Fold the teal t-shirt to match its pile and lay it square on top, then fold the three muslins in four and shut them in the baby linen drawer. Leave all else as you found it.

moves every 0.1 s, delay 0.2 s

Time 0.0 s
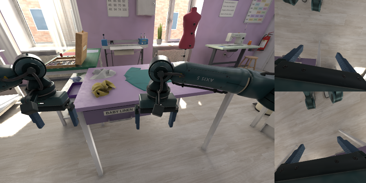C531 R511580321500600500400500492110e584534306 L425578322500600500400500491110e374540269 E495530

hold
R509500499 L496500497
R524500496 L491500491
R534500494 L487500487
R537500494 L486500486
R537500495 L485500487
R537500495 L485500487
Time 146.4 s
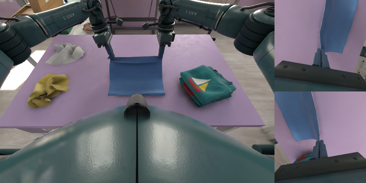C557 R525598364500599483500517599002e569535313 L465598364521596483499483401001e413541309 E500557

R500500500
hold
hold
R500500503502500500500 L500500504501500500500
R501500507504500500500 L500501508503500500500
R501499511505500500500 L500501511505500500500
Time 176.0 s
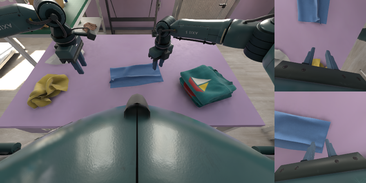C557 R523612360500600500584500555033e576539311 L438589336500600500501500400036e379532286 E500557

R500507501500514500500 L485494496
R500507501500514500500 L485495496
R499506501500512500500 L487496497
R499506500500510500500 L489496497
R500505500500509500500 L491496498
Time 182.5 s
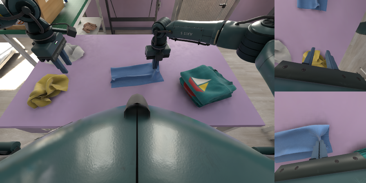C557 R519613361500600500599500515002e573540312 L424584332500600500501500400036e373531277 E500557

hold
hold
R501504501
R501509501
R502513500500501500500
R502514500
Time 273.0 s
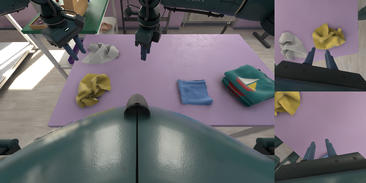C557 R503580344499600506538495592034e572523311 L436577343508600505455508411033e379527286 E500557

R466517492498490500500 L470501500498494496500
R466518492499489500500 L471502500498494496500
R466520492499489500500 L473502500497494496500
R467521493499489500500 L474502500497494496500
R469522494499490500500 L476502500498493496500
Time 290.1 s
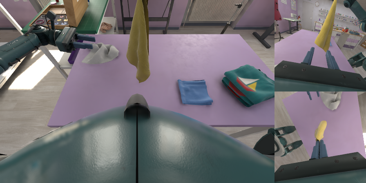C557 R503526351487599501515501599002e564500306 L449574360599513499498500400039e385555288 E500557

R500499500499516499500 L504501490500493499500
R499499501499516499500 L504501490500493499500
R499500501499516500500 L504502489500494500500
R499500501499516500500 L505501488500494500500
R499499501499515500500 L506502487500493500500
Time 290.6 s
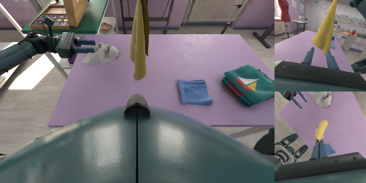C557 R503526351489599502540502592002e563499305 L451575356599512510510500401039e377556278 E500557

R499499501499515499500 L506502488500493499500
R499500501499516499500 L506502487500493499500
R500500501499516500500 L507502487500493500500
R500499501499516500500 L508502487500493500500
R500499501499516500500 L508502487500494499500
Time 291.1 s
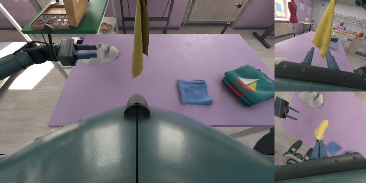C557 R503526352491599504566503575002e562498305 L454576349597511523524500403039e371555269 E500557

R499499501499516499500 L508503487500494499500
R499499502499516499500 L509503486500493500500
R499499501499515499500 L509504486500493500500
R499499501499515500500 L509503486500493499500
R499499501499516500500 L509503487500493499500
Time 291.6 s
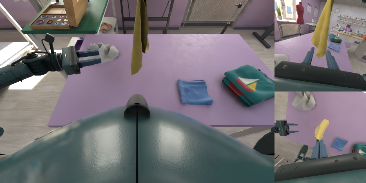C557 R502525353493600504583504555002e560496304 L458577342593511534534500406039e368554261 E500557

R499500502499516500500 L510503487500493500500
R499500501499516499500 L511504487501493500500
R500499501499516499500 L511504487501494500500
R499499501499516500500 L511504487500494499500
R499499501499515500500 L511503488500493499500
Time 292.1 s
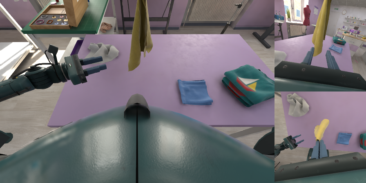C557 R502525353495600504596504527002e558495304 L464579335588510547547500412039e366555255 E500557

R499500501499516500500 L512503488500493499500
R500499501499516499500 L512503489500494500500
R500499501499516499500 L511503489500494500500
R499499501499516500500 L510503490500494500500
R499500501499516500500 L510503490500495500500
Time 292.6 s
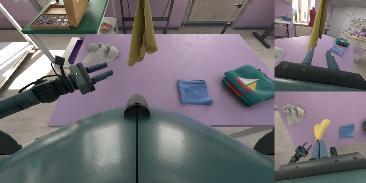C557 R502524354497600504600503498002e556494304 L469581329582509557557500418039e368562249 E500557

R499500501499515500500 L510503491501497500500
R500500501499515499500 L510503491
R500499501499516499500 L509503492
R499499501499516500500 L510503492
R499500501499516500500 L509503493
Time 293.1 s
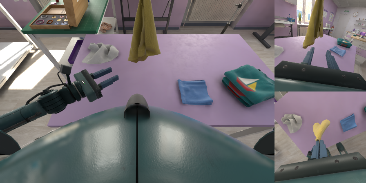C557 R501524354499600503595502470002e553494303 L474582324578509562562500422039e371571244 E500557

R500500500498516500500 L508503493
R500499500499514499500 L507503494
R500499501499510499500 L507502495
R499500501500506500500 L505501496
hold
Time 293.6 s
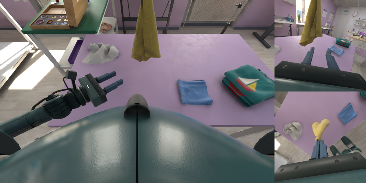C557 R501524355500600501584500446002e551494303 L479584320578509562562500422039e373575243 E500557

R500500500500501500500
hold
R500500500
hold
hold
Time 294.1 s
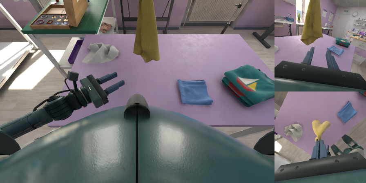C557 R501524355500600500582500442002e550494303 L480584319578509562562500422039e374576243 E500557

hold
hold
hold
hold
hold
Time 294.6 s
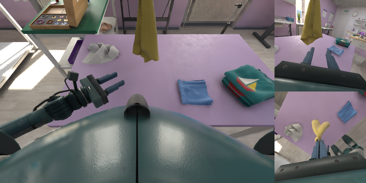C557 R501524355500600500582500442002e550494303 L480584320578509562562500422039e374576243 E500557

hold
hold
hold
hold
hold
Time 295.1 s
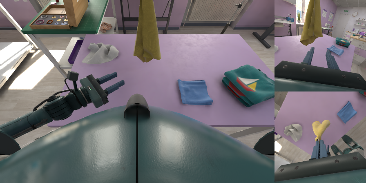C557 R501524355500600500582500442002e550494303 L480584320578509562562500422039e374576243 E500557

hold
hold
hold
hold
hold
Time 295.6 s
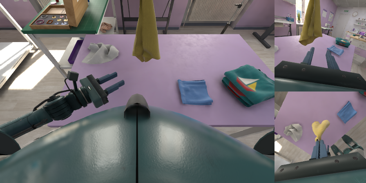C557 R501524355500600500582500442002e550494303 L480584320578509562562500422039e374576243 E500557

hold
hold
hold
hold
hold
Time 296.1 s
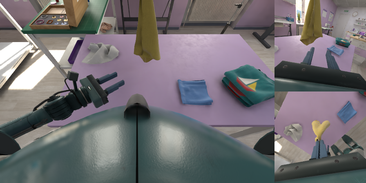C557 R501524355500600500582500442002e550494303 L480584320578509562562500422039e374576243 E500557

hold
hold
hold
L497499505500502500500
L495498511500505500500
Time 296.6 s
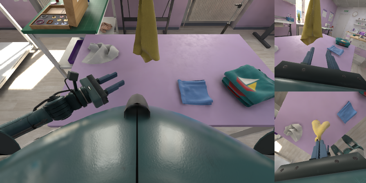C557 R501524355500600500582500443002e550494303 L480584320578509562562500422039e374576243 E500557

L493498515500508500500
L492498517499509499500
L490497520499510499500
L490496522500511500500e493468529
L490496523500511500500e497471529
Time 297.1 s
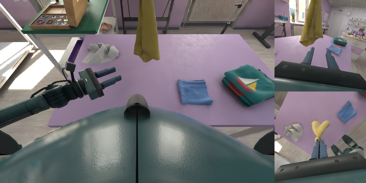C557 R501524355500600500582500442002e550494303 L477583326585508552553499415039e371568251 E500557

L491495524500510500500
L493496524500510500500
L494496525500511500500
L494497524500511500500
L496497523500511501500
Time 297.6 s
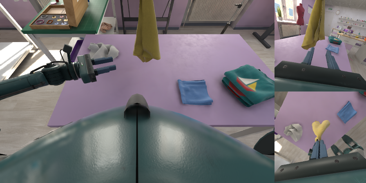C557 R501524355500600500582500442002e550493303 L472581338593508535535499406039e370556265 E500557

L497497522500511500500
L498497521500511500500
L499498519500511500500
L500498517500510500500
L501499515500508500500
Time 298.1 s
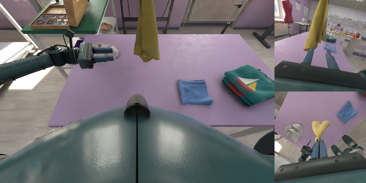C557 R501524355500600500582500443002e550493303 L471580350598509515515499401039e377555278 E500557

L501499513500506500500
hold
L500500503
hold
hold
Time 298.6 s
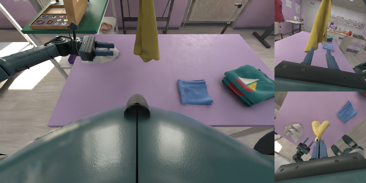C557 R501524355500600500582500442002e550493303 L471579356600509504504499400039e384555287 E500557

hold
hold
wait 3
L503500500500501500486e502496504
L507500499500503499500
L511499499501504499500
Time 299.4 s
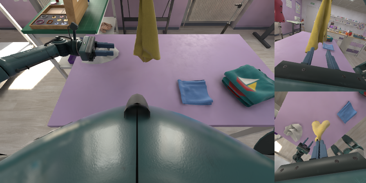C557 R501524355500600500582500442002e550494303 L471579356600509504504499400039e384555287 E500557

L513499499501505498500
L515499499500505498500
L517500499500505499500
L518500499500505499500
L519499498
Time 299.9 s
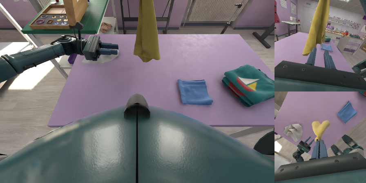C557 R501524355500600500582500442002e550493303 L475579355600507498498500400025e389556292 E500557

L520500498500502499500
L521500498
L520500499
L519500499
L518500499
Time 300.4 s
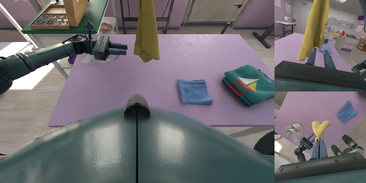C557 R501524355500600500582500443002e550493303 L487579354600505491491500400025e394557296 E500557

L517500498
L515500499
L512500499
L507500500
hold
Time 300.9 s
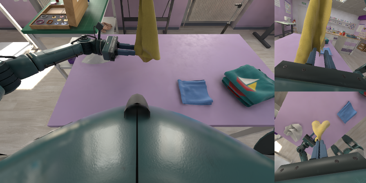C557 R501524355500600500582500443002e550493303 L496579354600505491491500400025e398559298 E500557

hold
hold
L501500500500500500486
L503500499
L504500499
L504500500
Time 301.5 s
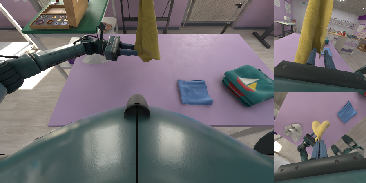C557 R501524355500600500582500443002e550493303 L498579354600505492492500400025e399559299 E500557

L502500500
hold
L500500500500500500488
hold
hold
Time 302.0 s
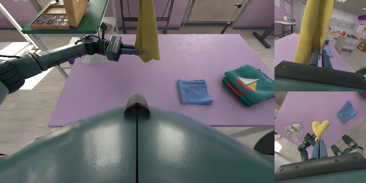C557 R501524355500600500582500442002e550493303 L499579353600505492491500400011e400559299 E500557

hold
hold
hold
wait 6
R502500500500497500500 L497500500
R504500500500493500500 L495500501
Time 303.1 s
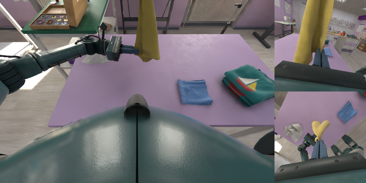C557 R501524355500600500582500442002e550493303 L499579353600505491491500400001e400559299 E500557

R505501501500488500500 L494500501e497495500
R505501501500485500500 L495500501500500501500e497495500
R506501501500483500500 L494499501500500503500e496494500
R507501501500483500500 L494499501500500505500e495492499
R507502502500483500500 L493499501500499507500e493486500
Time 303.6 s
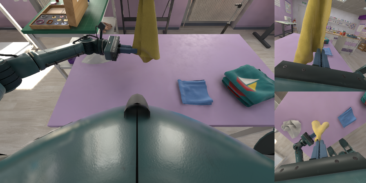C557 R503524355500600500591500458002e552494303 L497579354599506492492500400001e399558299 E500557

R507502502500483500500 L492499502501499509500
R507502502500484500500 L492498502501499511500
R508502502500484499500 L492497502500500512500
R508503502500483499500 L491497502500500511500
R508504502500483500500 L491497502500500511500
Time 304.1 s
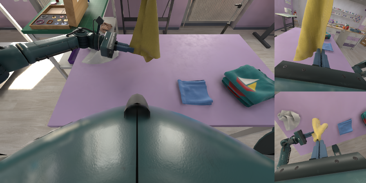C557 R507525356500600500599500487002e555495304 L493578355598521493493500400001e396551299 E500557

R508504502500483500500 L491497502500499511500
R509504502500483500500 L490496503500499511500
R509504502500483500500 L490495502501500511500
R509505503500483500500e508501499 L490494503501500511500
R509505503500484500500 L490494503500499511500
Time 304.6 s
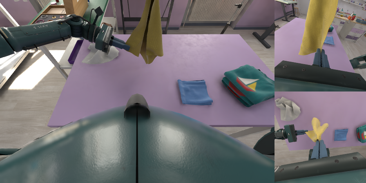C557 R510527357500600500599500515002e559497305 L488577356592538494494499400001e393541299 E500557

R509505503500484500500 L490494503500499511500
R509506503500483500500 L490493503500500511500
R509507503500483500500 L491493503500500511500
R509507503500483500500 L490492503500499511500
R509507504500484500500 L490491503501499511500
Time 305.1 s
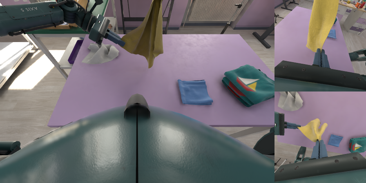C557 R516530359500600500588500547002e563498305 L483573357582557495495498400001e393530299 E500557

R508507504500484500500 L490490503501500511500e506478501
R508508503500483500500 L491490504500500512500e508478501
R508508503500483500500 L491489504500500512500e509478501
R508508503500483500500 L492490504500500511500
R507508503500483500500 L492490503500499511500
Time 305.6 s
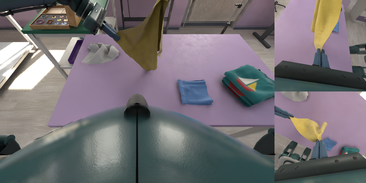C557 R520534360500600500570500571002e567501306 L477568359568573496496498400001e396520300 E500557

R507509504500483500500 L492489504501499511500
R507509504500484500500 L492488504501500511500
R507509503501484500500 L493488503500500511500
R506508503501483499500 L494488504500499511500
R505508503500483499500 L495488503500499511500
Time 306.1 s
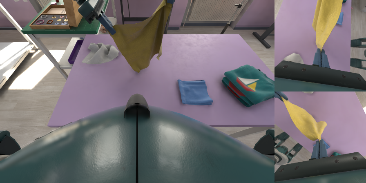C557 R524539362500600500546500589002e570504307 L473562361553585498497499400001e401511300 E500557

R505508503500483500500 L495488504500499511500
R505508503500484500500 L494489504501500511500
R505508503500484500500 L495489503501500511500
R503507503500484500500 L496488503500500511500
R503507502500487500500 L497489503500499511500
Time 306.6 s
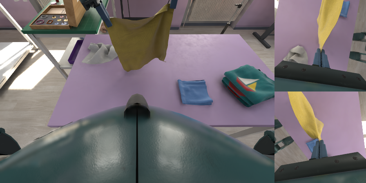C557 R527543364500600500518500598002e572507307 L470556363535594499498499400001e408503301 E500557

R503507502500490500500 L497489503500499512500
R503507502 L497490502501499511500
R503506502500498500500 L498490502501500511500
R502506502 L498491503500500511500e522490500
R502506502 L498492503500499511500
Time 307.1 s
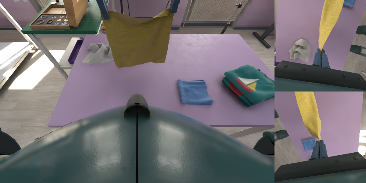C557 R528547365500600500500500600002e573509308 L468550365516599500500500400001e417497302 E500557

R502505502 L499492502500499509500
R501504501 L499493501500500507500
L499495501
hold
R500500500 L499500500
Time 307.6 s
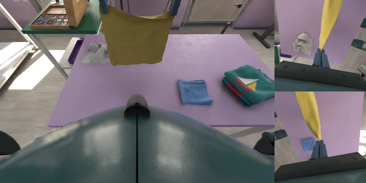C557 R529549366500600500500500600002e574510308 L468546366500600500500500400001e426494302 E500557

hold
hold
hold
hold
hold
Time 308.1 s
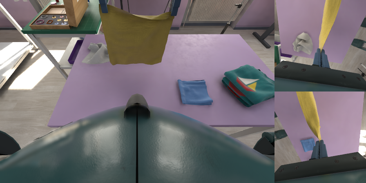C557 R529549366500600500500500600002e574510308 L468546366500600500500500400001e427494302 E500557

hold
hold
hold
hold
hold
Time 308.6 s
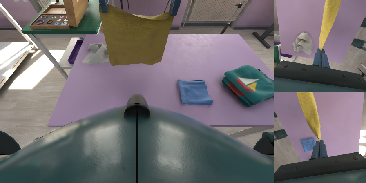C557 R529549366500600500500500600002e574510308 L468546366500600500500500400001e427494302 E500557

R500505501 L500505500501499500500
R501510501501500500500 L500510500
R501513501502500500500 L499513500502500499500
R502513500503500500500 L499514499502500499500
R501515498 L499515498502500500500
R501516496502500500500 L499516496502500500500
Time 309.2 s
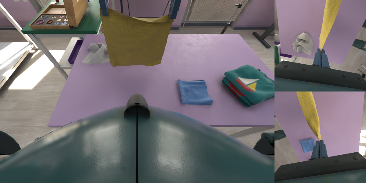C557 R529552366500600501500499600002e576512308 L467549366500600502501502400001e425494302 E500557

R501516493 L499516493502500500500
R502514490502500500500 L498515490502500500500
R501513486 L499512486502500500500
R501512484502500500500 L499511483502500500500
R501509482502500500500 L499509482
